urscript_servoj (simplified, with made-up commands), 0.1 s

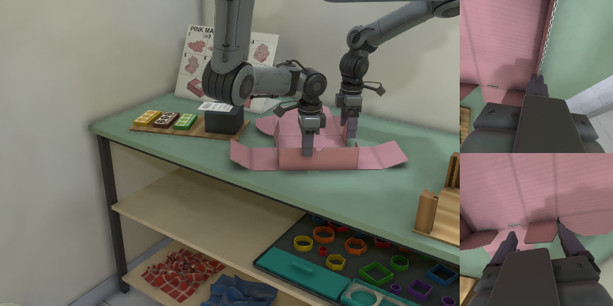R joints 53 11 -93 50 -57 -21 36, 481 -101 61, 1 0 -100, 100 -3 1, 85. L joints -1 9 -35 87 -40 -78 -17, 313 58 64, 0 0 -100, -100 3 0, 3. Torso joints 657. Base. Camera -955 296 686, 90 -1 -44, -2 -100 -2
right: servoj([0.9241, 0.1919, -1.6268, 0.8805, -0.9989, -0.3670, 0.6251])
right: rq_move(24)
left: servoj([-0.0121, 0.1649, -0.6124, 1.5191, -0.6919, -1.3661, -0.2959])
left: rq_move(248)
set_torso([0.657])
set_base([0.000, 0.000, 0.0000])

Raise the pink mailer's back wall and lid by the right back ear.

right: servoj([0.9204, 0.2466, -1.6114, 1.0083, -1.0381, -0.4101, 0.6874])
right: rq_move(27)
left: servoj([-0.0072, 0.1751, -0.6319, 1.5014, -0.6741, -1.3478, -0.2909])
left: rq_move(255)
